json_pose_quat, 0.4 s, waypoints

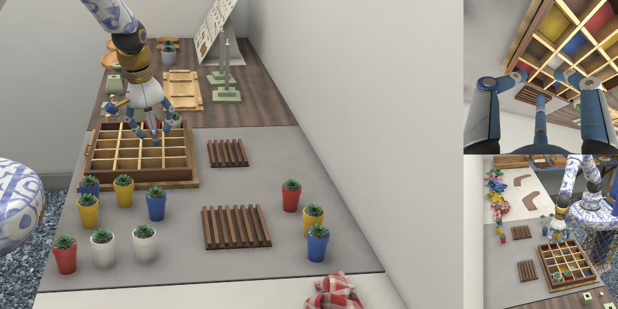R 444 298 114, 18 14 -98, -12 99 11, 50, tips 0 -33 146, 29 16 147, -29 16 147. Base. Camera 477 -896 639, 12 89 -44, 99 -12 2
{"arm": {"position": [0.444, 0.298, 0.114], "rotation": [0.092, -0.056, 0.992, 0.063], "gripper": 0.050, "thumb": [0.000, -0.033, 0.146], "index": [0.029, 0.016, 0.147], "middle": [-0.029, 0.016, 0.147]}, "base": [0.000, 0.000, 0.000]}

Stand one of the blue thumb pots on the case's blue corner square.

{"arm": {"position": [0.341, 0.202, 0.125], "rotation": [0.025, -0.127, 0.992, 0.016], "index": [0.028, 0.017, 0.146]}}
